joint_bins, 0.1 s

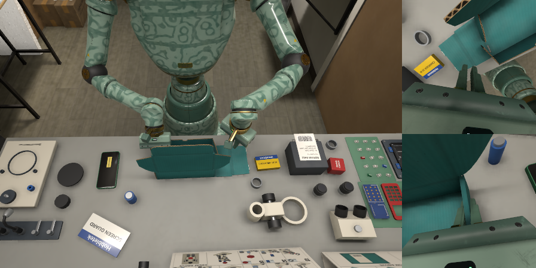R joints 33 24 -60 97 23 -82 85, 516 -113 810, 66 0 -75, 2 -100 1, 8. L joints 57 32 -60 92 101 -120 48, 479 173 888, -4 -3 -100, -69 -73 5, 9. Torso joints 361. Base. Camera 923 43 1683, -52 1 -85, 3 100 0

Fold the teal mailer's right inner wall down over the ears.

128 128 128 128 128 128 128 11 127 133 127 130 126 133 152 22 128 128 128 128
